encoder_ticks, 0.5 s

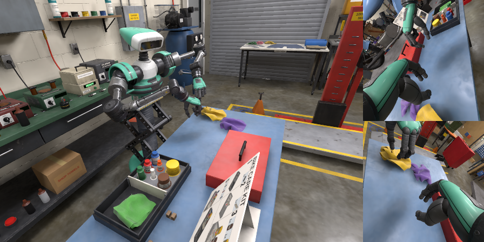R joints 70 50 -47 99 89 -76 -18, 533 -152 166, -3 5 -100, 51 86 3, 30, tips 15 24 124, 24 69 126, 6 69 125, -10 40 66, -22 40 60. L joints 121 49 -108 122 80 -44 29, 461 26 171, 9 -4 -99, -63 77 -9, 30, tips 15 -24 124, 23 -70 125, 6 -70 125, -10 -40 66, -22 -39 59. Torso joints 226. Base. Camera 1037 -955 663, -51 70 -49, 82 56 -5
2843,2617,1510,3173,3065,1182,1839,30,15,24,124,24,69,126,6,69,125,-10,40,66,-22,40,60,3421,2602,824,3439,2963,1547,2380,30,15,-24,124,23,-70,125,6,-70,125,-10,-40,66,-22,-39,59,226,0,0,2048

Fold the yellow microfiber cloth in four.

2820,2538,1444,3250,2848,1263,2209,30,15,24,124,24,69,126,6,69,125,-10,40,66,-21,40,60,3389,2764,782,3459,2924,1563,2435,31,15,-24,124,23,-70,125,6,-70,125,-10,-40,66,-22,-39,60,227,0,0,2048
